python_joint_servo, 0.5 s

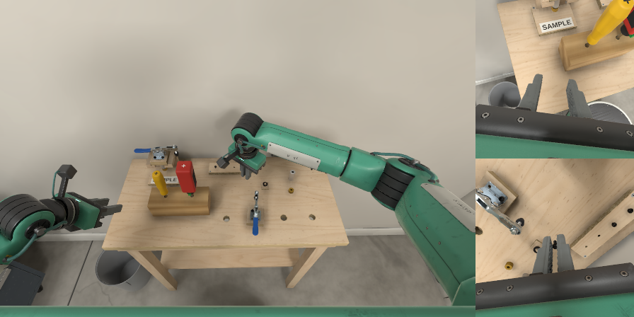R joints 59 18 -77 85 -121 90 -77, 592 -27 95, 3 -1 -100, 62 78 1, 8. L joints -23 54 6 134 -133 62 8, 440 348 159, 56 -25 -79, -41 -91 0, 36. Torso joints 794. Base. Head 0 50. Camera 131 2 730, 64 0 -77, 0 -100 0
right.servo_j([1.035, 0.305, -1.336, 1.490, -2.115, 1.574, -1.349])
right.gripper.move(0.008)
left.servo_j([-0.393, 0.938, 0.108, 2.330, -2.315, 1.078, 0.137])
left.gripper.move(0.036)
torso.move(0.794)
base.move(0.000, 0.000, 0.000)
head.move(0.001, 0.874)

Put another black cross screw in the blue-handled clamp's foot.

right.servo_j([0.888, 0.381, -1.253, 1.813, -2.183, 1.732, -0.532])
right.gripper.move(0.000)
left.servo_j([-0.392, 0.937, 0.106, 2.329, -2.316, 1.078, 0.137])
